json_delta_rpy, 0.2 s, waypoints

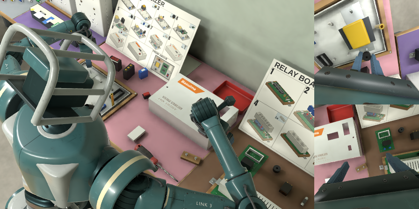R 446 -219 173, 42 0 -91, 1 -100 0, 110. L 449 434 71, 1 0 -100, 55 83 1, 24. Base. Camera -254 -601 1214, 48 44 -76, 67 -74 0

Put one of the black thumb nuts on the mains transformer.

{"right": {"rotation": {"roll": 0.0, "pitch": -0.1, "yaw": 0.1}}, "left": {"position": {"x": -0.3, "y": 0.6, "z": -10.2}, "rotation": {"roll": -0.2, "pitch": 0.1, "yaw": -0.5}, "grip": 0.00}, "base": {"forward": -0.5, "left": 0.2, "turn_left": 0.0}}
